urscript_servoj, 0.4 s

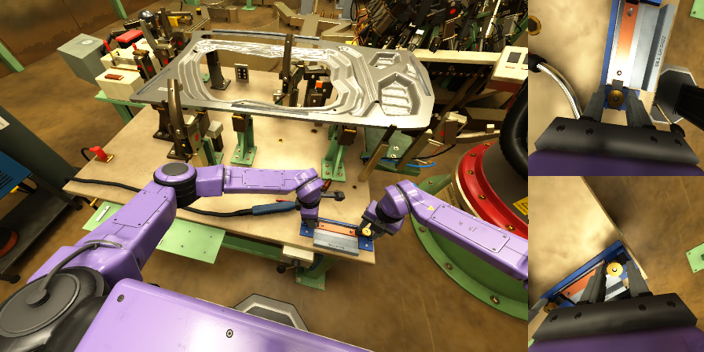R joints 73 60 85 107 50 89 48, 462 -260 56, -1 0 -100, -42 -91 0, 38. L joints 69 13 88 84 53 78 -41, 463 -76 44, 0 -27 -96, -100 0 1, 38. Torso joints 679. Base. Head 14 53. Camera 122 18 706, 58 15 -80, 24 -97 0
servoj([1.2790, 1.0480, 1.4860, 1.8655, 0.8752, 1.5460, 0.8354]) # right
rq_move(151) # right
servoj([1.2001, 0.2354, 1.5283, 1.4652, 0.9287, 1.3628, -0.7116]) # left
rq_move(151) # left
set_torso([0.679])
set_base([0.000, 0.000, 0.0000])
set_head([0.2433, 0.9242])

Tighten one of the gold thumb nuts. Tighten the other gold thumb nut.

servoj([1.2565, 1.0347, 1.4775, 1.8481, 0.8683, 1.5122, 0.8525]) # right
servoj([1.3219, 0.0421, 1.3919, 1.3009, 0.9038, 1.5853, -0.7309]) # left
